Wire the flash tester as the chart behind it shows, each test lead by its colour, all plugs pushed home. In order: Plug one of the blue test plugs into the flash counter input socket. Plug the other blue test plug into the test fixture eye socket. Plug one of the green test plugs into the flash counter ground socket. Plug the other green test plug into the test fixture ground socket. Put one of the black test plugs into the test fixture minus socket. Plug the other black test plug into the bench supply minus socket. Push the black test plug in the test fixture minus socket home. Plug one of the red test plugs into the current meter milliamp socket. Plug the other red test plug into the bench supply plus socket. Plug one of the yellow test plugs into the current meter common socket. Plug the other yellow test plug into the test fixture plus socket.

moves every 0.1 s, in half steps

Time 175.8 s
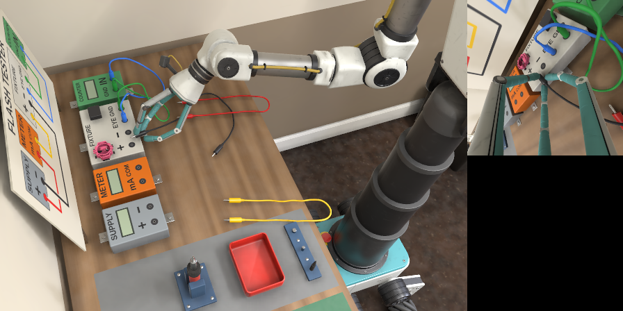C557 R454734419434567464558575533017t500479700i510503699m487506699e593684438

Rt500501500m504499500
Rt500501499m504498500
Rm504498500
Rt500507498i493496497m505497497
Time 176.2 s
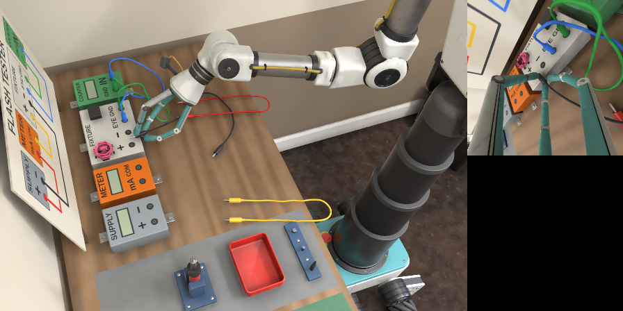C557 R454735419435567464558574533017t500477699i511506699m492505699e593684438

Rt500509498i491495497m506497497
hold
Rt500509498m505497498
R504502498t500510498i494496498m506495498
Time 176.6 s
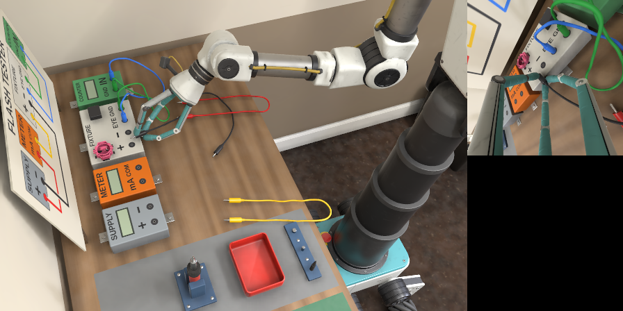C557 R454735419435567464558575533012t500479699i506504698m493504698e593684438

R504494498i493495497m508494497
R506486499t500512497i491494496m509494496
R506480499t500512496i490493495m510493495
R504476498t500511497i489493495m511493495
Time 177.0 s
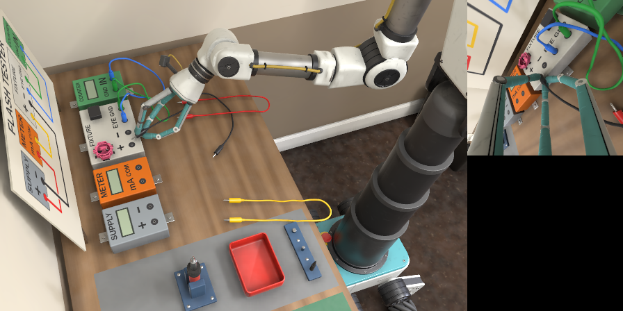C557 R454733419435567464559574533007t500482698i505504697m495503697e593684437

R500468497514494495500t500513496i487491494m513491494
R494462495527488490500t500514496i486491494m515491494e460498490
R490460493543480482500t500515496i484490493m516490493e432494484
R486462492554474475500e409490492
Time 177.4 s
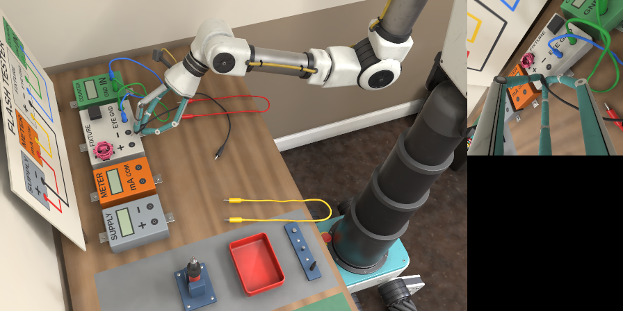C557 R454728419441575470560565547006t500483698i504504697m495503698e587684436

R482464494559468471500
R478470499557464467500
R476474499555462463500
R474478498552460461500
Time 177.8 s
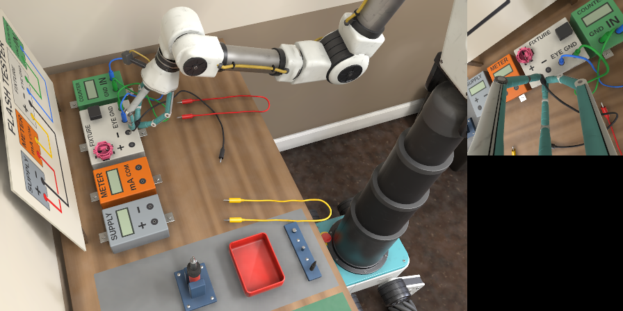C557 R451724419462592490555531578006t500483699i504504697m495503698e566680437

R472480497548460459500
R472484497544460458500
R475486496538462459500
R477490498533464460500
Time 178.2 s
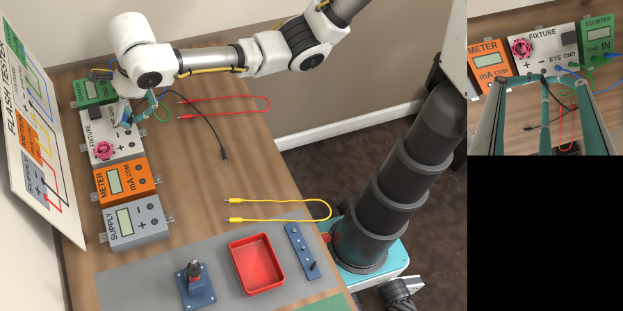C557 R447722420488599512536493593006t500483699i504503697m495503698e543669435

R480492497526470465500
R484494498520476470500
R491494498510486483500
R498494499503494492500
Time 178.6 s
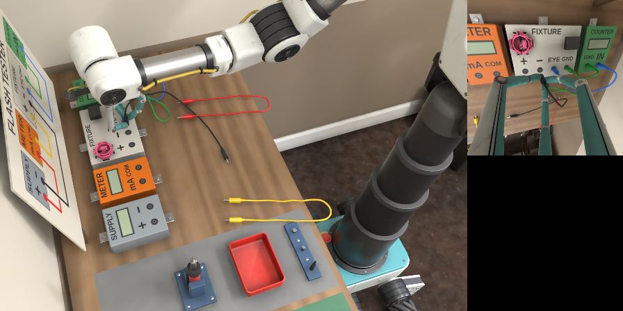C557 R445721421504597525518475595006t500483699i504503697m495503698e529658430

hold
hold
Rt500514495i484491493m516491493
R502500497
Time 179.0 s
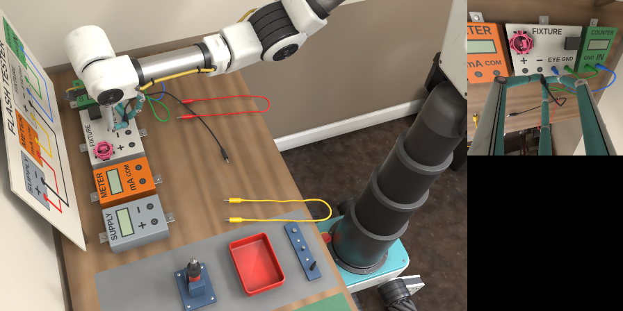C557 R445721421505597525517475595006t500483699i504504697m495503698e529657430

R501510498504500501500
R498518499507500498500
R497522500507500498500
R498518499
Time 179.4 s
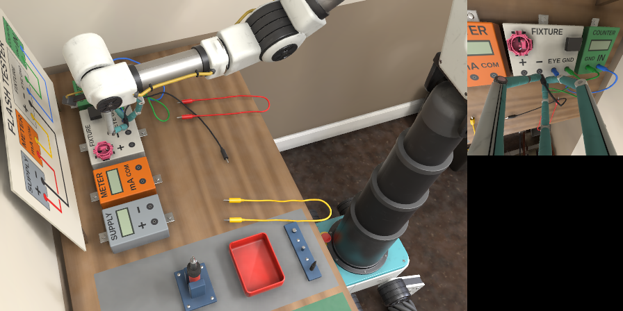C557 R444724421506596528517472594006t500484698i504504697m495503698e528656428

R503514500
R506508499
R506506499
R503506500t499514495m517491492
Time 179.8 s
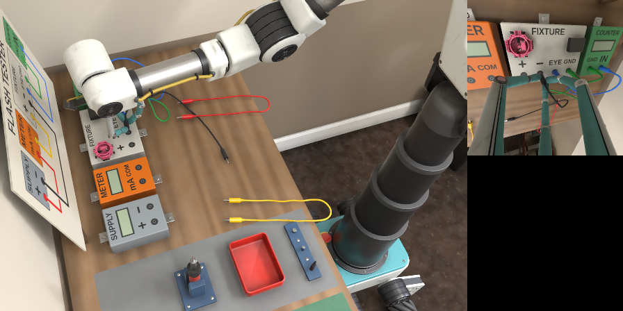C557 R444727422506596528517471594006t500484698i504504697m495503698e528656428

R501504498
R501502498
hold
hold
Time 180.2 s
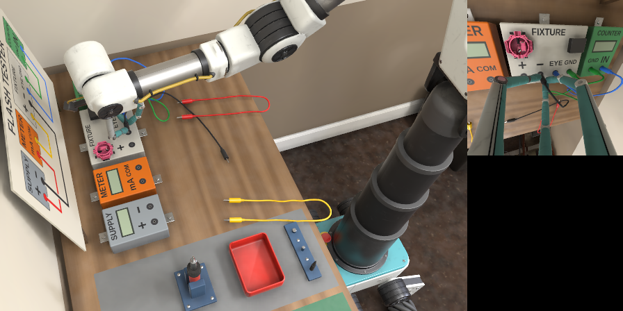C557 R444728422506596528517471594006t500484698i504504698m495504698e528656427

hold
R503506500t499520492i475485486m526486486
R503514500t499523491i472483484m529484484
R506516499t499523491i471483483
R506518499t499522492i471482483m529483484
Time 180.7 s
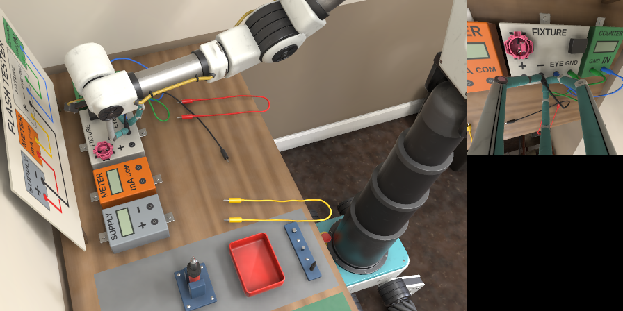C557 R444729421506596528517471594005t500486697i503505697m496505698e528656427

R506516499t499522492
R506516499t499521492m528484485
R507518500
R507520500
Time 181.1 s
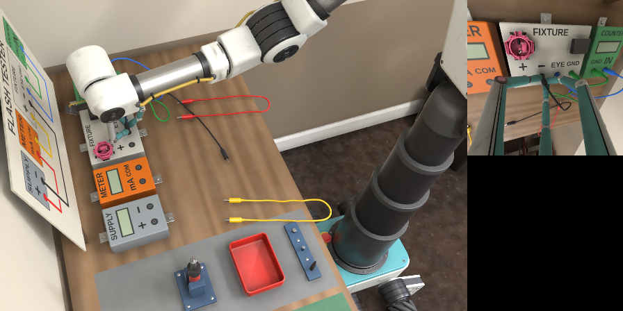C557 R444730421505596528517471594005t500487696i503506697m496505698e528656427

hold
Rt499519494i472481484
hold
hold
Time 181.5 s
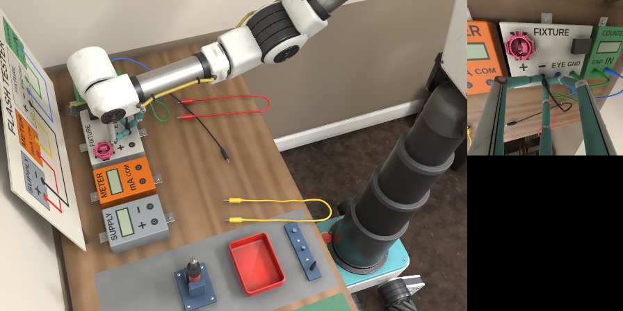C557 R444731421505596528517472594005t500487696i503506697m495506698e528656427

R504508501t499530487i459473470m543474470
R503500500t499525490i465477478m537478478e495496506
Rt500508497i487492494m513492494
R503500500t500499500i501500500m499500500
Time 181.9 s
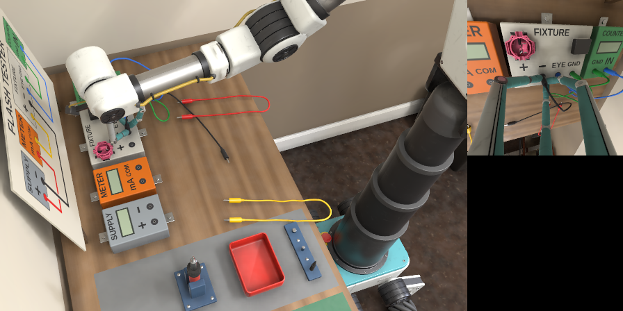C557 R444730421506596528517471594005t500487696i503506697m495506698e527656427

Rt500499500i501501500m499501500
Rt500498500i502501500m499501500
Rt500498500m499501500
Rt500496500i503501500m497501500
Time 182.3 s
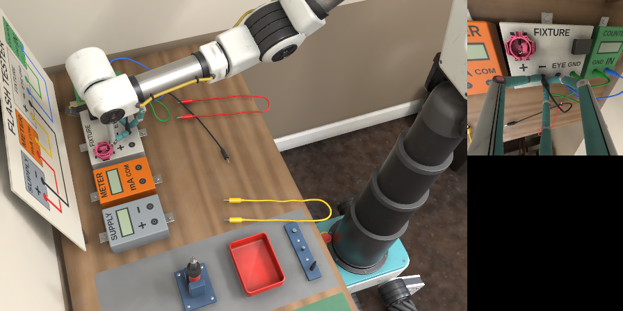C557 R444731421506596528517471594011t500484696i505508698m493508698e527656427

Rt500497500i502501500
Rt500497501i507502500m494502500
Rt500498502i509502501m493502500
R504494498t500499503i508502502m494502501
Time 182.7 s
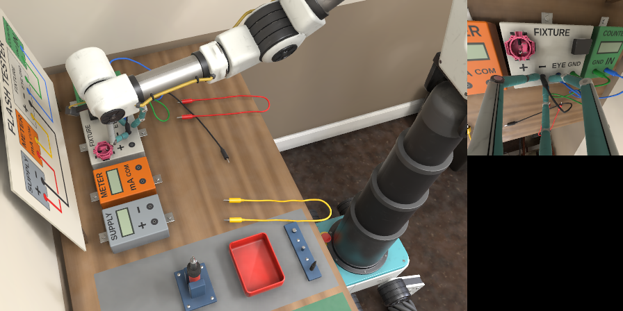C557 R444731421506596528517471594022t500480697i512510698m487510698e528656427

R502478497i505501501m496501501
R502456494t500500501
R502428494i502500500
R504406498m499500500
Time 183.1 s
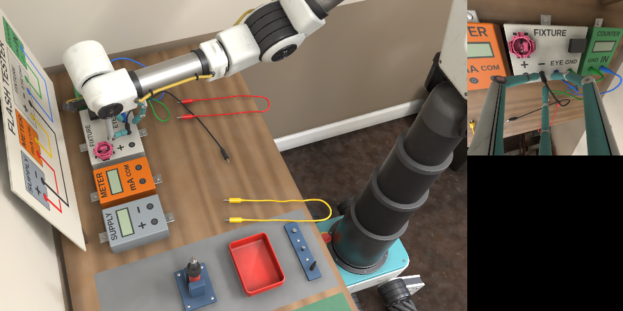C557 R444724420506596528517471594028t500480699i517511699m483510699e527656428

R503392500
R503394500t500499500
R504426498
hold
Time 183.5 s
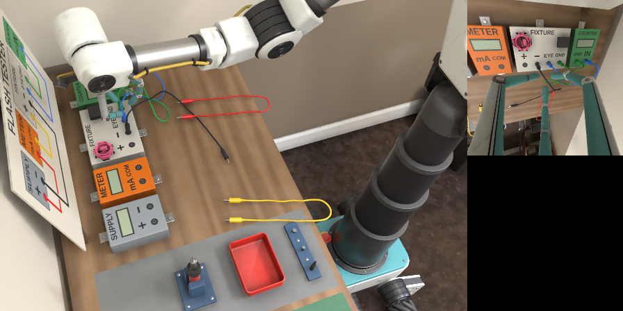C557 R444707420505596528517472594029t500479699i518511699m482511699e526654428

hold
hold
hold
R502496501
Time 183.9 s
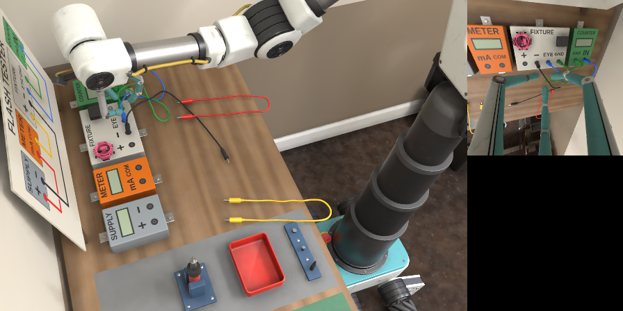C557 R444706420506596528517471594029t500479699i518511699m482510699e526654428

R500496503 B500502500
R498498509 B500505500
R499498512 B500507500
R498496516 B500509500
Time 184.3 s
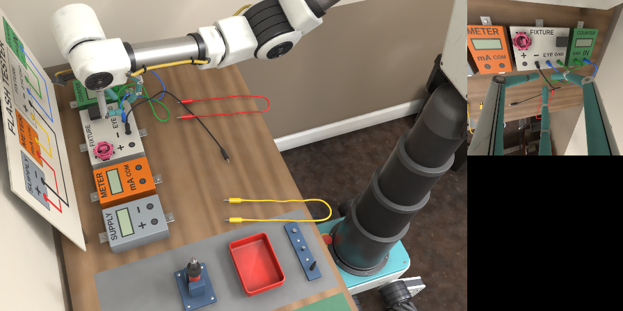C557 R444706420506596528517471594029t500479699i518511699m482510699e526654427

R496496519e492492521 B500511500
R494496525 B499512500
R492496527 B499513500
R492498531 B500514500
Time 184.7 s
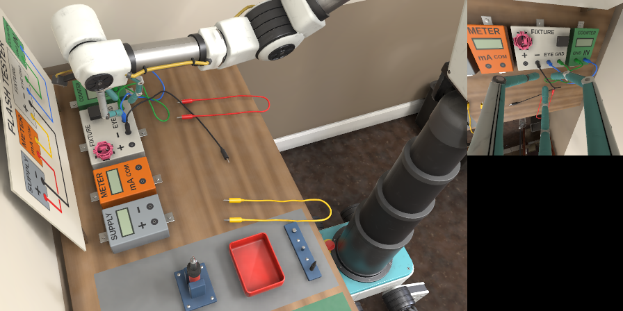C557 R445706420506596528517471594029t500479699i518511699m482510699e527653425

R490498533 B500515500
R489498534 B500516500
R490496533 B499516499
R492496531 B499515499
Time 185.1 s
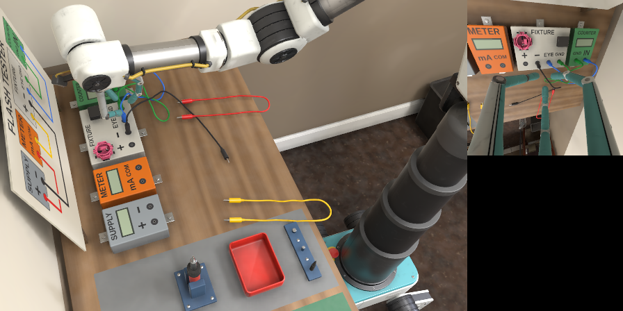C557 R444706420506596528517471594029t500479699i518511699m482510699e528652422

R492496531 B500514500
R492496531 B500513500
R492498527 B500512500
R496496522 B500510500
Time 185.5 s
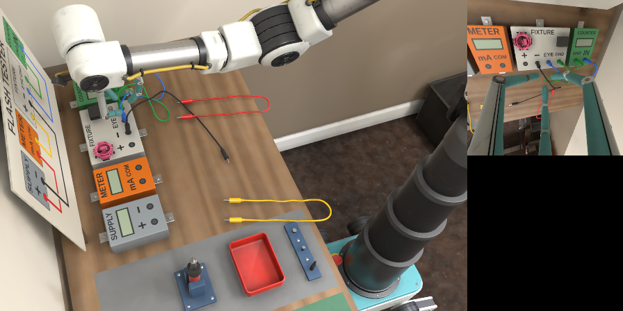C557 R444706420506596528517471594029t500479699i518511699m482510699e529651419

R498496519 B500508500
R496498515 B499506500
R499498512 B499504500
hold
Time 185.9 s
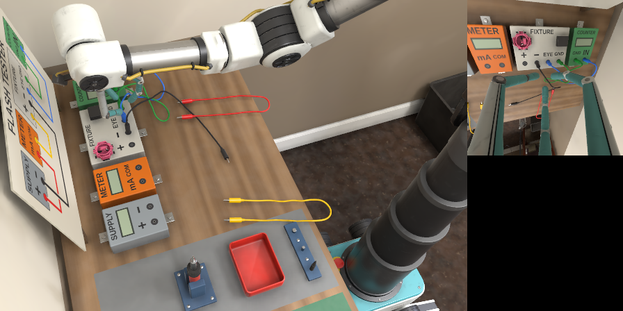C557 R444706420506596528517471594029t500479699i518511699m482510699e529650418

hold
hold
hold
hold
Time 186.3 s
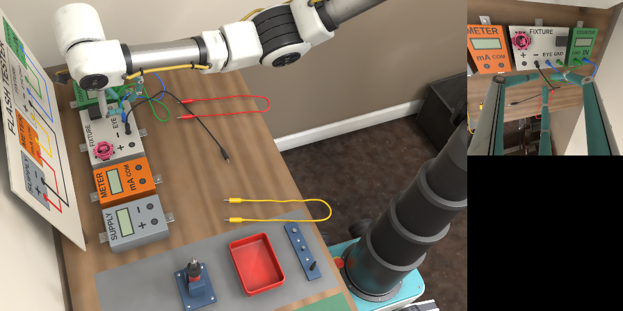C557 R444706421506596528517471594029t500479699i518511699m482510699e529650418

hold
R504498498
R509506502497498498500
R515520506491496496500
R529540512482492494500e515516536
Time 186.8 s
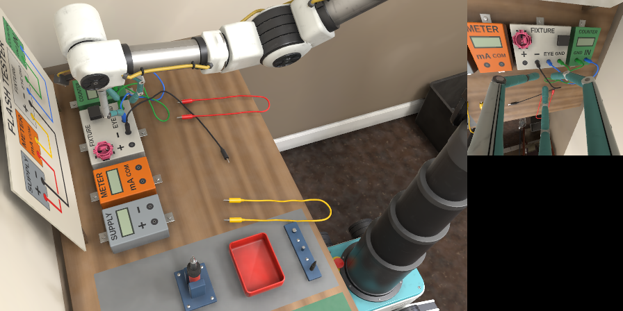C557 R445708421507596526515473595029t500479699i518511699m482510699e530651419

R541556516473490492500e528526556
R556568522467486490500e539532574
R568572523460482490500e549534584
R578570523456478489500e558532596
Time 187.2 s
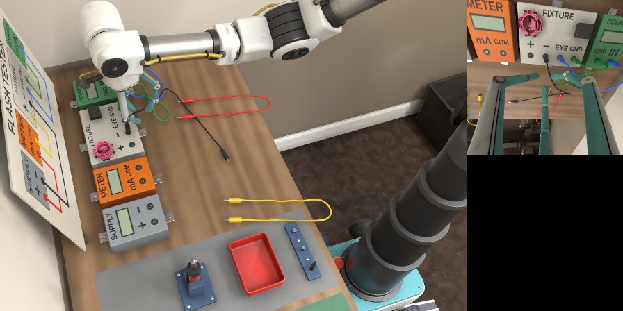C557 R454720423511599508506491599029t500479699i518510699m482510699e537657431

R587558520450476490500e567526605
R594542518448476493500e573518609
R598522513446474495500e577508610
R601504508447474498500e579500609
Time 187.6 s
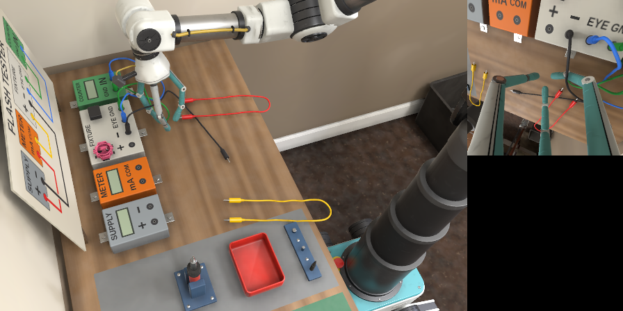C557 R471729425517596479491523597029t500479699i518511699m482510699e551661451

R602486501450472500500e575490603
R599472494453474500500e570480597
R594462488457474501500e560474587
R586458485463478500500e549472574
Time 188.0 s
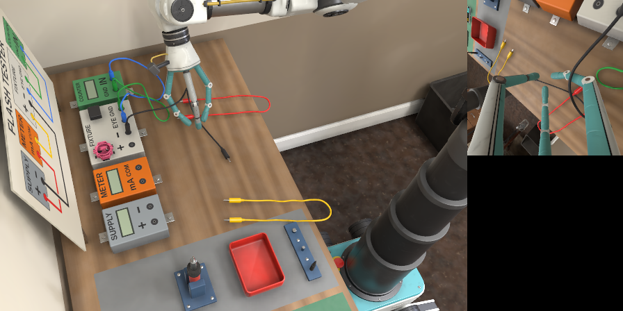C557 R489725423522587455475550583029t500479699i518511699m482510699e565659469

R575458483467480500500e540472560
R561462485474484498500e529476544
R543470489481488498500e518482529
R525482494e508488516
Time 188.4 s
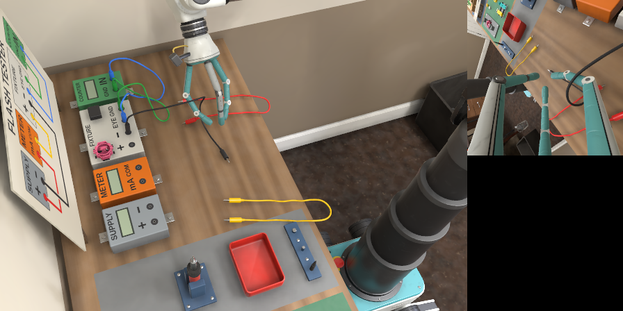C557 R501718420528578444467563570029t500479699i518511699m482510699e572655478

R511492496496498499500
R505496496
hold
hold
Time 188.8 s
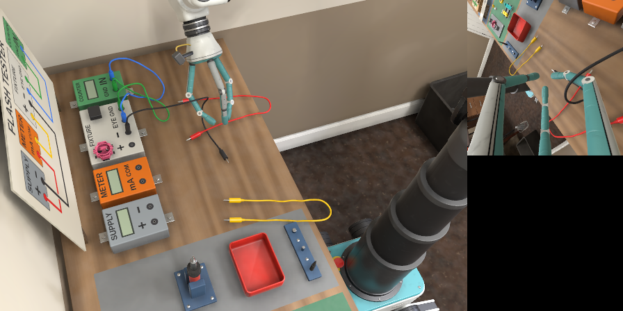C557 R502717420528577442466564569029t500479699i518511699m482510699e572654479

hold
R503532500
R501566498t500509497i489494496m511493496
R501588498t500502500i499499500m501499500
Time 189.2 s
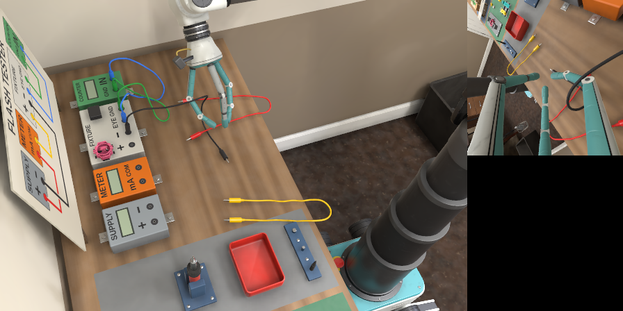C557 R502722420529576442467564569023t500482699i515509698m485509698e572656478

R501586498t500508498i490494497m511494497
R503558500t500497501i504502502m495503502
R504526498t500497501
Rt500495502
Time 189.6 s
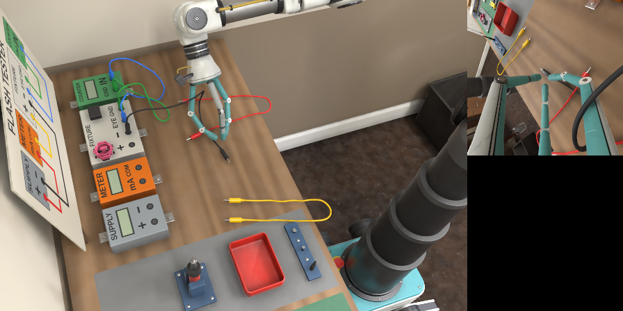C557 R502734420529576442467565569021t500483699i514508699m486508699e571659474

hold
hold
R504506488500496500500
R508518476500492500500
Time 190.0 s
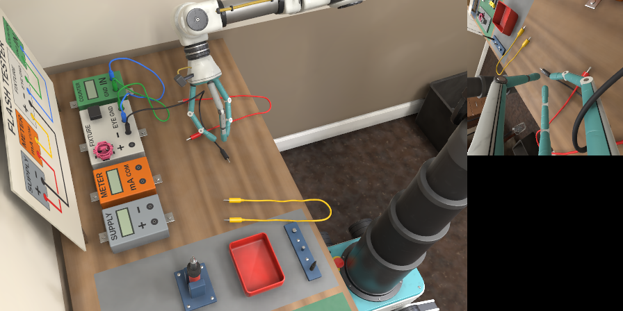C557 R502735419529577442466564569025t500481700i516509699m484510699e571659473

R510524467500488500500
R512526467502488501500
R512528471
R513532480
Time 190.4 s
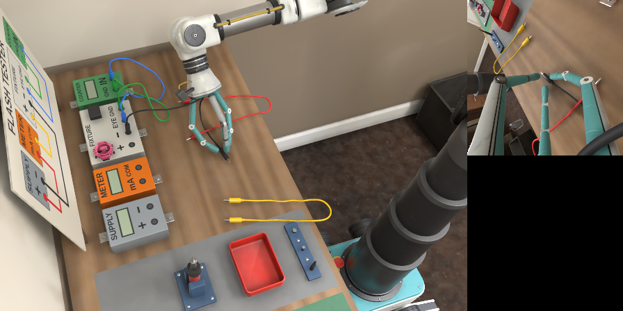C557 R504740414533577445461564566025t500481700i516509699m484510699e569661469

R510532487
R505526494
R505522496500500500500
R505516496t500505500i498503502m503504502
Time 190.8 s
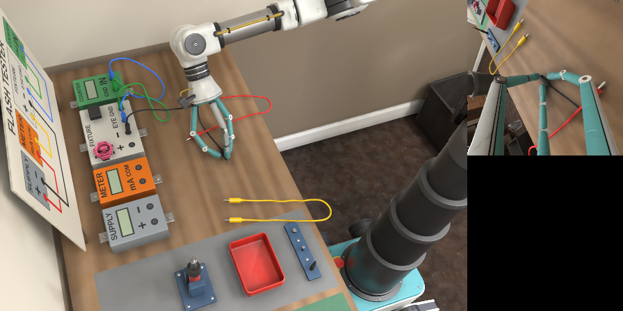C557 R504744413532577445461564566019t500481700i514502697m485502697e569662467

hold
Rt500500499i499506503m502506503
Ri498505503m503506503
Rt500503499i501507502m500508502
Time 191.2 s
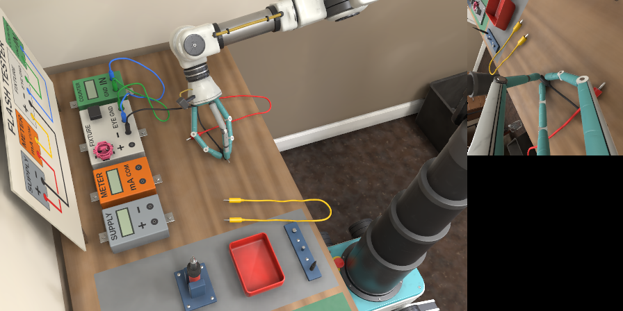C557 R504744413532577444461564566015t500481699i511500697m488499697e568662467

Rt500508499i496504500m505505500
Rt500509498i494503499m507504499
hold
R508506499
